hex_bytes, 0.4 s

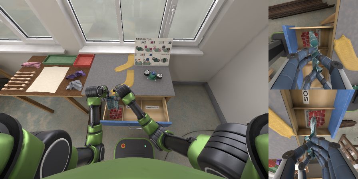R -153 714 374, -36 93 -2, 7 0 -100, 0, tips 0 -8 144, 12 3 146, -12 3 147. L -223 723 371, 6 100 0, 14 -1 99, 0, tips 0 9 146, 12 -3 146, -12 -3 147. Base. Head 0 57. Camera 1601, 0 84 54, 100 0 0

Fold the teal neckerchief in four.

8246B87D48318347ECFFF8008008008008008008008008008169567E57C07C7803FFF800800800800800800800800800800800800800800
